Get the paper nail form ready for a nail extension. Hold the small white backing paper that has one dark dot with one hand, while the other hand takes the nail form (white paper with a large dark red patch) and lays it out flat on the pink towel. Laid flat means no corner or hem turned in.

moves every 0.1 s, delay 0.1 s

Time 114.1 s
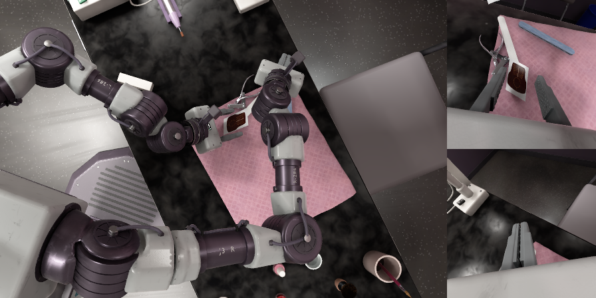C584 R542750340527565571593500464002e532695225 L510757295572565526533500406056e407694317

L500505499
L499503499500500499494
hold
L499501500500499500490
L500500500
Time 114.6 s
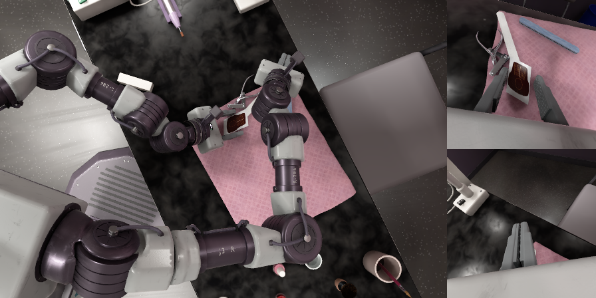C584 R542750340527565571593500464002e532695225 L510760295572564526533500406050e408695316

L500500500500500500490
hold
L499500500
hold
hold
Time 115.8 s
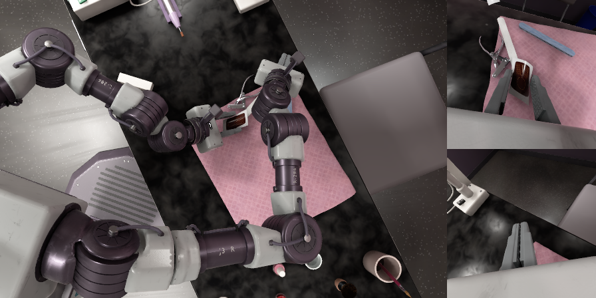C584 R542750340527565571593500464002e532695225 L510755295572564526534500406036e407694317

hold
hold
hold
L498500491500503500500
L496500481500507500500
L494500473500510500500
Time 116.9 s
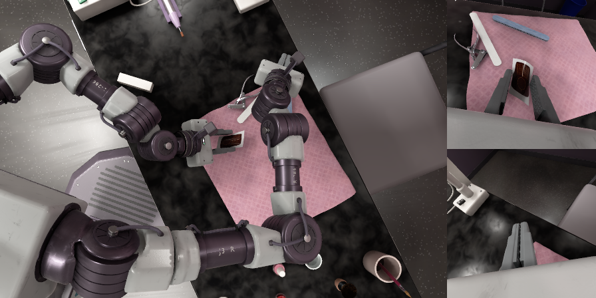C584 R542750340527565571593500464002e532695225 L507754281576565511514500401036e407692319

L498513496
L499510498
L499505499
hold
hold
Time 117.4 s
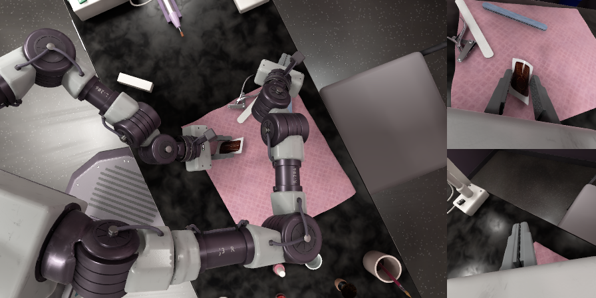C584 R542750340527565571593500464002e532695225 L506760278576565509511500401036e407694317

hold
hold
L499499500500500500511
hold
hold
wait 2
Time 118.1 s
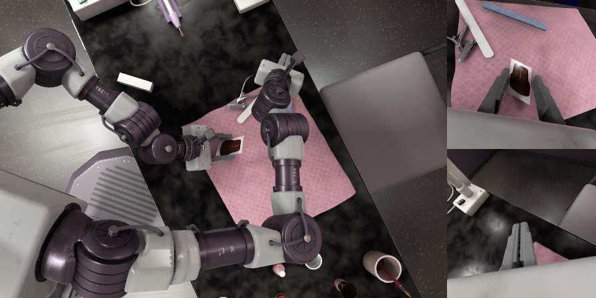C584 R542750340527565571593500464002e532695225 L506760278576565509511500401047e407694317

hold
L499499499500500499511
hold
L498499499500500500500
hold
hold
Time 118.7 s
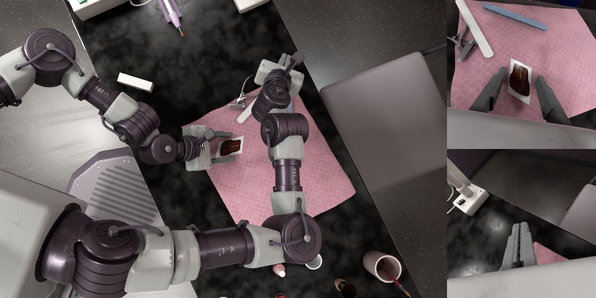C584 R542750340527565571593500464002e532695225 L506760278576564509511500401058e407694317

hold
R494500501 L497494500
R485501504 L492483499
R474503508 L486473498
R465505512501500499500 L480467498
R466511511 L475464497
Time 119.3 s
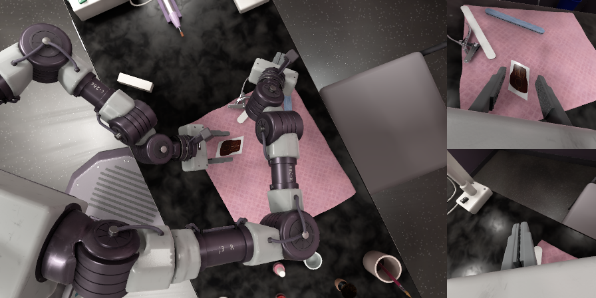C584 R537751342527565571593500464002e530697227 L504754278576564509511500401058e405692320

R475517507 L469461496
R486519504 L469464495
R493518502 L476472496
R497516500 L485482498
R498513499 L493491499
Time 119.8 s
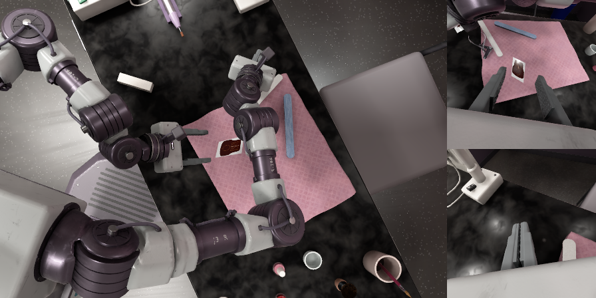C584 R526759346528564572593500464002e525705231 L490736276576564508511500401058e401689325

R499508499
hold
hold
hold
R499498499500501500511
R498497498500501500526
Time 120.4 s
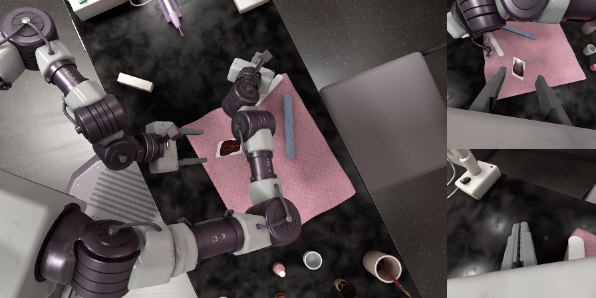C584 R526763346528564572593500464002e524707231 L488734276576564509511500401058e402688325

R498496497500500500500
hold
R499497498
R499497498500500500510
R498488495
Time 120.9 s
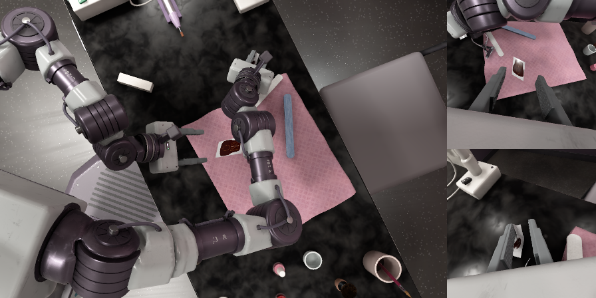C584 R525762345528564572593500464028e525706231 L488734276576564509511500401058e402688325

R497477490500500500508
R499468482
R502465474
R505463467
R506462463
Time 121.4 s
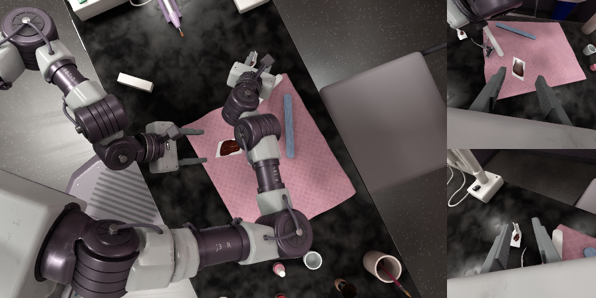C584 R526751338528564572593500464040e529699225 L488734276576564509511500401058e402688325

R505469469
R504477477 L498499500
R502488488
hold
hold
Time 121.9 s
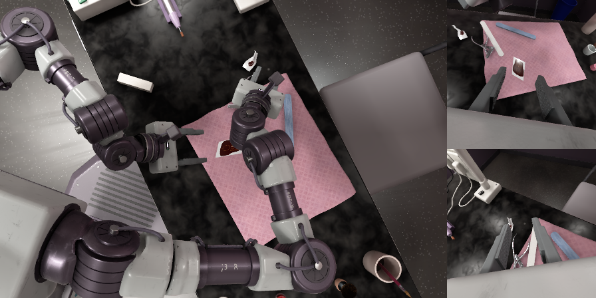C584 R528737324528564572593500464040e536685214 L488734276576564509511500401058e402688325

hold
hold
hold
hold
hold
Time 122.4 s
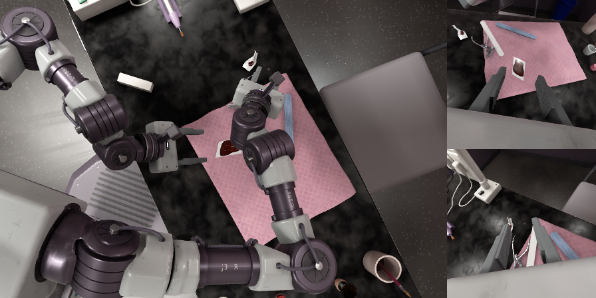C584 R528737324528564572593500464040e536684214 L488734276576564509511500401058e402688325

hold
hold
hold
hold
hold
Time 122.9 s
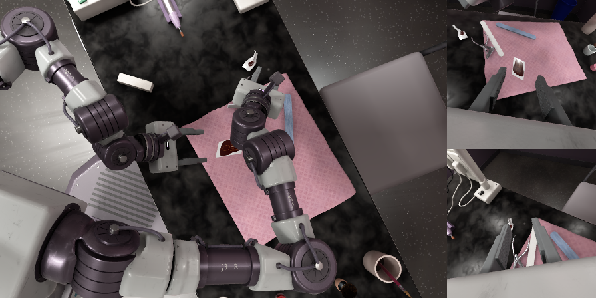C584 R528737324528564572593500464040e536684214 L488734276576564509511500401058e402688325

done
